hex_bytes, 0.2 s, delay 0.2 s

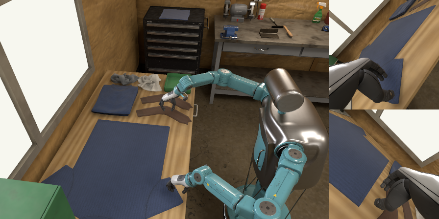R 28 1005 1214, 0 100 0, -99 0 14, 34, tips 15 23 124, 21 71 126, 4 72 126. L 74 1094 696, 0 100 0, 94 0 -35, 39, tips 15 -20 124, 21 -74 125, 4 -74 125. Base. Camera 1979, 0 64 77, 100 -1 0

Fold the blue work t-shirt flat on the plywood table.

84483492C800800800A618008008008008008008008008007E27FE81D80080081CA777FE7EB7FE8008097FF800814806800800800
